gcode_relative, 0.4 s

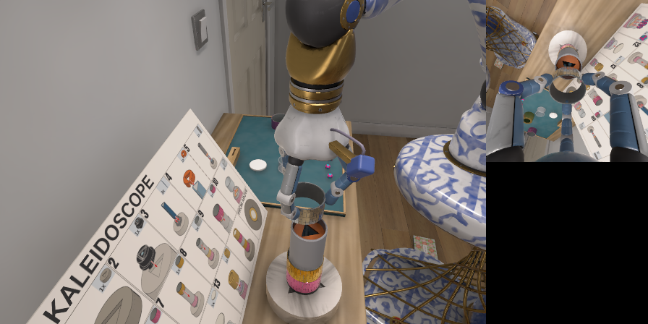R 289 493 1045, 0 1 -100, 88 48 0, 53, tips 0 -34 146, 30 17 146, -31 18 146. Base. Camera 158 806 1364, 49 -63 -61, -81 -58 -5

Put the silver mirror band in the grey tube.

G91 G1 X-12.7 Y9.4 Z-13.5 A0.0 B0.0 C0.0 S38.5
M100 (index) -0.1 1.3 1.3
